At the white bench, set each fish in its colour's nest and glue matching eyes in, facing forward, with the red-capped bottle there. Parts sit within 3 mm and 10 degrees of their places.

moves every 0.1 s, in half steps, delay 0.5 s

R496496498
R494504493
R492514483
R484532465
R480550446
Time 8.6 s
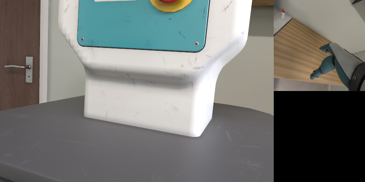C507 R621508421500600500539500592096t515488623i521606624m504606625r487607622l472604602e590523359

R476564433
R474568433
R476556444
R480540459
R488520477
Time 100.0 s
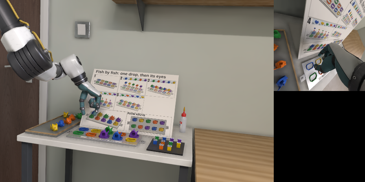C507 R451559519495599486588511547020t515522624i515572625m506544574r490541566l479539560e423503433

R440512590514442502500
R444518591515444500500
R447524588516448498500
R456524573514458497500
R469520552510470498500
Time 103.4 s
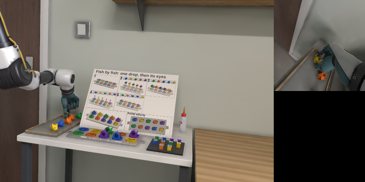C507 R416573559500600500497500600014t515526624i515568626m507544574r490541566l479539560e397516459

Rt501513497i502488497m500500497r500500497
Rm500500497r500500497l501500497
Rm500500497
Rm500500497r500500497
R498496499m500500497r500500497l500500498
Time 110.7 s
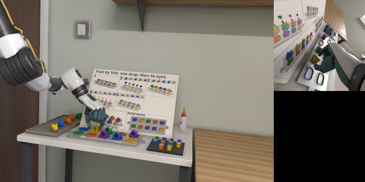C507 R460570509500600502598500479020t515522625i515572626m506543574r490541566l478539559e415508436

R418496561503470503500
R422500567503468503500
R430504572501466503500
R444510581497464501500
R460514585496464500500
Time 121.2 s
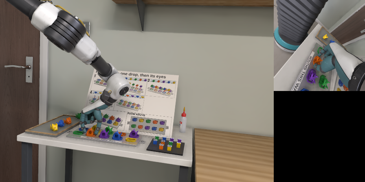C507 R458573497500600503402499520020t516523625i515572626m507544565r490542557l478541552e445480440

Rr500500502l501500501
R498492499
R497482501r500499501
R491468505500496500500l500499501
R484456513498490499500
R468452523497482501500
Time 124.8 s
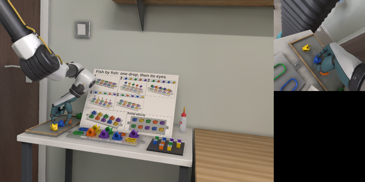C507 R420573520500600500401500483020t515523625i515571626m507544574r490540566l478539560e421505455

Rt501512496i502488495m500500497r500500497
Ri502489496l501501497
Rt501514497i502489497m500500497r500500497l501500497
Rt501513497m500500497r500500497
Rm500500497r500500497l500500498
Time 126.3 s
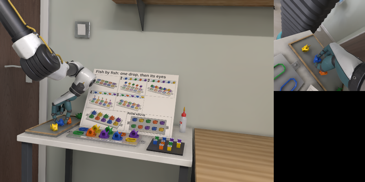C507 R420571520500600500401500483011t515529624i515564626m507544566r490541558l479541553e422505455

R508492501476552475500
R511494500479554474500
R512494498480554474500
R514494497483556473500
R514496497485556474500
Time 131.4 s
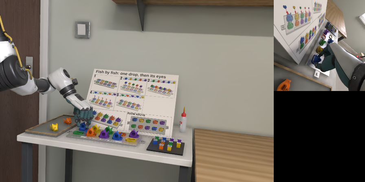C507 R447571512500600502598500478011t515529624i515564626m507545563r490542556l478542551e403514438

Rt500497500i499504500
Rt500496500i499506500
Rt500494500i499510500m500498503r500500503l500499502
Rt500496500i500509500m500499503r500499504l501498505
Rt500499500i500503500m499499509r500500505l500499504
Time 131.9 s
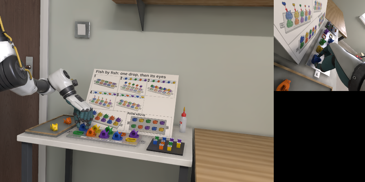C507 R447572512500600502598500478012t515528625i515564626m507545563r490542556l478542551e402514438

Ri500499500m499499507r500500504
Rm499500506r500500504l500500502
Ri500498500m500500502r500500502
Rm500501502r500500502
Rr500500502l500500502
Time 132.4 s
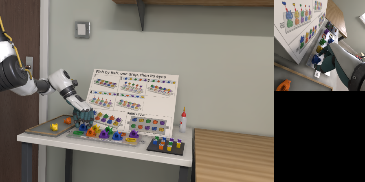C507 R447573512500600502598500478023t515521625i515574626m507544566r490542559l478540554e402514438

hold
R497492501r500499501
R497482501r500499501
R497468507501508498500l501499501
R493456521502518496500r500499501
R482456542504532495500
R468468565504546495500
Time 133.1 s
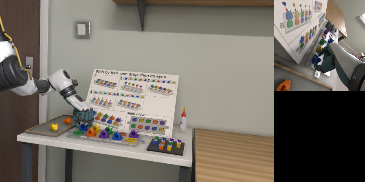C507 R447572512500600502598500478021t515522625i515572626m506543573r490542564l478540558e402514438

R452480582505554498500
R439488593507552499500
R439494598508540497500
R445496603511526494500
R463502604515508489500
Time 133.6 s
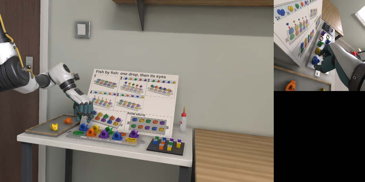C507 R446566514502600503595499470021t515522625i515572626m506543574r490540566l479539560e401515444

R481508601520494484500
R496510585520486484500
R505510561516486487500
R507506535510488491500
hold
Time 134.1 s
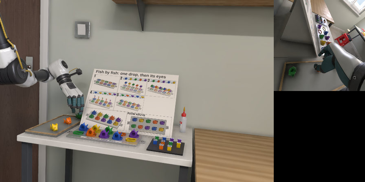C507 R432563539508599509575500434021t515522625i515572626m506543574r490540566l479539560e386515475

R500498500
hold
hold
hold
hold
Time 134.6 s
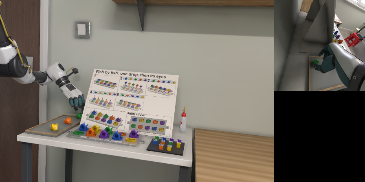C507 R431565559517596522579500439021t515522625i515572626m506543574r490540566l479539560e381510487

R499496497
hold
hold
R499496497
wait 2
R499504497
R499514497
R500526496
R499530497
R499526497
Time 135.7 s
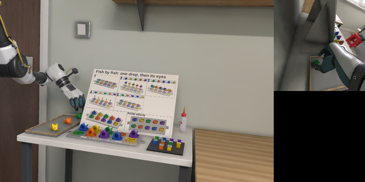C507 R432565559517596523580500440021t515522625i515572626m506543574r490540566l479539560e381510486

R498516499
hold
R496498498
hold
Rt500506500i500494500
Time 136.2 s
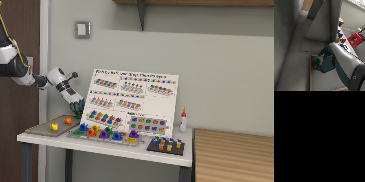C507 R432571559517596523580500440021t515522625i515572626m506543574r490540566l479539560e381510487

hold
Rt500506500i500494500
Rt500506500i500494500
Rt500503499i500496499
Rt500507498i501492498m500500499r500500498l500500498
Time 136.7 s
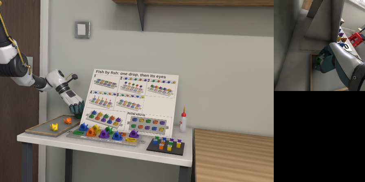C507 R432573559517596523580500440021t515522625i515572626m506543574r490540566l479539560e381510487

Rt501510496i502488496m500500497r500500497l501500497
Rt501511497i502489497
Rt501512497i502489497m500500497r500500497l501501497
Rm500500497r500500497
Rt501513497i501489497m500500497l500500498
Rm500500497r500500497l500500498
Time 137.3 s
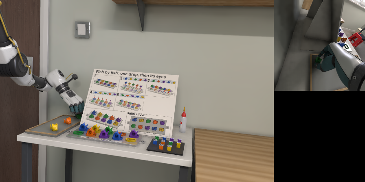C507 R432573559517596523580500440012t515528625i515566626m506544573r490540565l479539559e381510487

Ri501488497m500500497l500500498
Rm500500497r500501497l500501498
R498486499m500500497r500501497l500501498
R499476497500498500500
R497464492496492505500m500501498r500501498l500501498
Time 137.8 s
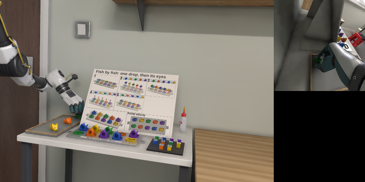C507 R432573559517596523580500440012t515528624i516565625m506544569r490540561l479540555e381510487

R495460487492484509500
R490462476484472517500
R487472469479462524500m500500499r499502499l500501500
R485480463476454525500
R486486461476450525500
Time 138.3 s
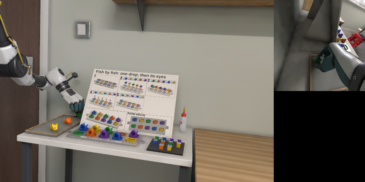C507 R432571559517596523580500441011t515529624i515565626m506544565r490541557l479541552e381510487

R486488461478448526500
R487488460479448524500
R489488460480446522500
R490490461481446520500
R492492462481444520500
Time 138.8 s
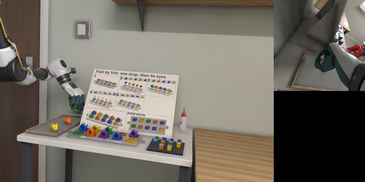C507 R429564551495599509594508467012t515529624i515565626m506545563r490543556l478542551e384514478

R494492463482444521500
R498492464483444519500
R500494465486444518500
R501496468486442518500
R501496468486442518500
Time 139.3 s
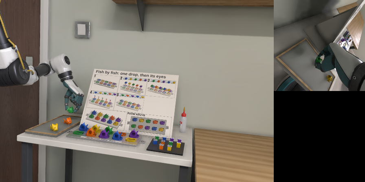C507 R426562542477597487597523506012t515529624i515565626m506545563r490543556l478542551e391516468

R503496468488444519500
R504496469487444521500
R507496473489444521500
R507498473489444521500
R509500473491442522500
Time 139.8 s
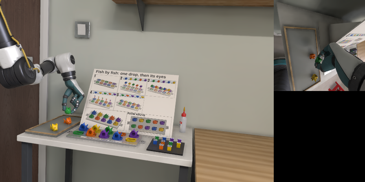C507 R425560532475589461578542546012t515529624i515565626m506545563r490543556l478542551e400515461

R509500473492444523500
R511500474494446524500
R514500473496444524500
R515500474497444527500
R515500474497446527500
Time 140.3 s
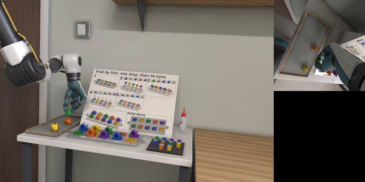C507 R427560522486579440534561572012t515529624i515565626m506545563r490543556l478542551e409512456

R515500474501448529500
R516500472502448531500
R517500470506448533500
R519500471507448534500
R519500471512450533500
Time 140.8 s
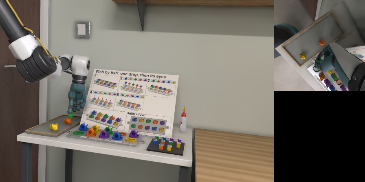C507 R432561515501575434482566573012t515529624i515565626m506545563r490543556l478542551e419507453

R521498472516452535500
R521500472519456536500
R521500470521458537500
R519502471526460537500
R519504471530464537500
